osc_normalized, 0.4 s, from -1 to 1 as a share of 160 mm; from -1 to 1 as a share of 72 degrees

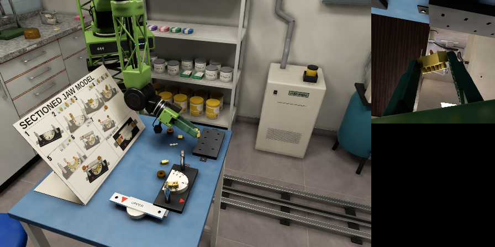R 909 184 951, 58 67 -45, -81 45 -38, 44. Base. Camera 1601 -105 1513, -77 28 -57, 34 94 -1

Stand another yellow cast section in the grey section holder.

[0.013, 0.024, -0.085, 0.041, 0.169, -0.142, 0.33, 0.000, 0.000, 0.000]
